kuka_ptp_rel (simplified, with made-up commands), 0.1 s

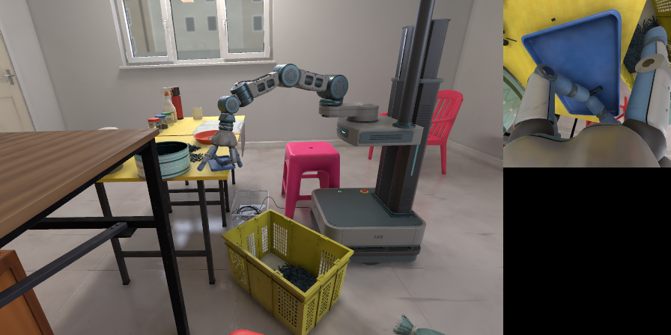R joints -3 -23 69 48 -9 49 -107, 739 296 613, 16 19 -97, -77 64 0, 0, tips 0 -8 127, 114 0 146, 0 10 127, -111 0 149. Torso joints 393. Camera 572 1282 997, 4 -93 -36, -100 -3 -3

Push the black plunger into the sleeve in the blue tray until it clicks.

SET_thumb({thumb_x 0.0, thumb_y -3.0, thumb_z 0.0})
SET_middle({middle_x 0.0, middle_y 3.0, middle_z 1.0})
SET_ring({ring_x -0.4, ring_y 0.0, ring_z -1.1})
